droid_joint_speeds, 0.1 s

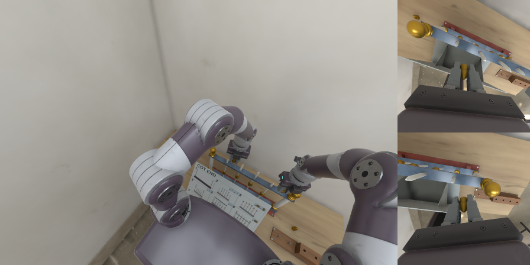R joints -4 13 33 103 -1 30 166, 403 -165 317, 0 -1 -100, 33 -94 1, 19. L joints -17 1 52 84 -1 43 -150, 406 85 345, 0 1 -100, 20 -98 -1, 19. Torso joints 856. Base. Camera 8 42 969, 55 36 -76, 55 -84 0

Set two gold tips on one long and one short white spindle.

[-0.17, 0.21, -0.09, -0.25, 0.12, 0.15, -0.14, 1.00, -0.24, 0.31, -0.16, -0.31, 0.00, 0.17, -0.01, 1.00, 0.000, 0.000, 0.000, 0.00]
